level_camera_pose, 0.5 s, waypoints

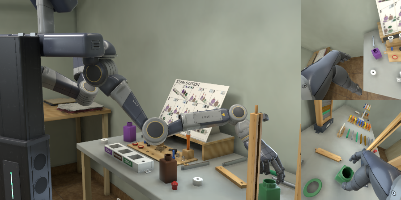R 416 453 1092, 22 97 10, 41 0 -91, 73, tips 15 3 124, 24 91 126, 6 91 125, -10 40 66, -21 40 59. L -300 236 1802, 0 100 0, -45 0 -89, 96, tips 15 12 123, 21 -106 124, 4 -106 125, -13 -107 122, -28 -104 102. Base. Camera 564, 0 17 99, 100 0 0
R604613523522597510541500409073t500500500i500500500m500500500r500500500l500500500 L425559701500600500455500411096t500500500i500500500m500500500r500500500l500500500 B500500500

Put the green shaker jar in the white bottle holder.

R604613523525597504519500402073
